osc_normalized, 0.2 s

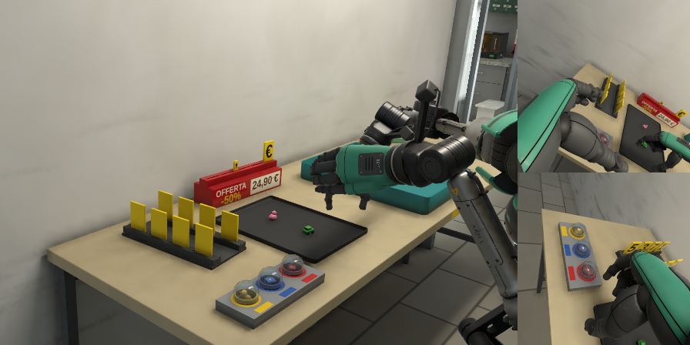R 453 -158 1019, 2 17 -99, 98 19 5, 44, tips 15 6 124, 15 87 125, 6 44 74, -10 40 66, -21 39 59. L 513 88 1189, -13 -89 -43, -99 11 5, 96, tips 15 12 123, 21 -106 124, 4 -106 125, -13 -107 122, -28 -104 102. Base. Camera 748 994 1480, -8 -94 -32, -100 7 5

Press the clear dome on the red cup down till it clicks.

done
